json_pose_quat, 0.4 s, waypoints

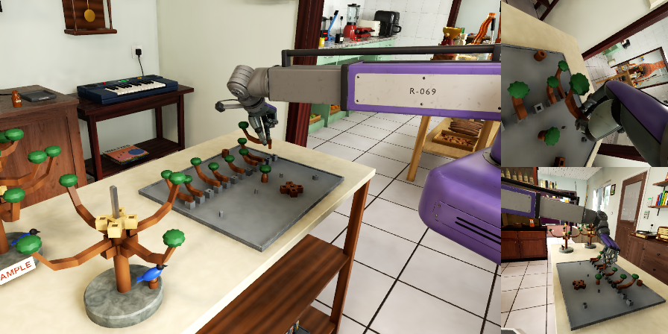R 695 84 132, -24 -24 -94, 69 -73 1, 7, tips 15 36 122, 23 58 122, 6 58 123, -8 28 64, -17 31 56. Base. Camera -132 765 531, 72 -55 -42, -59 -81 5
{"arm": {"position": [0.695, 0.084, 0.132], "rotation": [0.067, 0.916, 0.363, -0.156], "gripper": 0.007, "thumb": [0.015, 0.036, 0.122], "index": [0.023, 0.058, 0.122], "middle": [0.006, 0.058, 0.123], "ring": [-0.008, 0.028, 0.064], "little": [-0.017, 0.031, 0.056]}, "base": [0.000, 0.000, 0.000]}

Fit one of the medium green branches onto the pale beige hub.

{"arm": {"position": [0.598, 0.204, 0.171], "rotation": [0.099, 0.812, 0.559, -0.137], "gripper": 0.000, "thumb": [0.017, 0.053, 0.115], "index": [0.021, 0.049, 0.119], "middle": [0.005, 0.050, 0.119], "ring": [-0.008, 0.028, 0.063], "little": [-0.017, 0.031, 0.058]}}
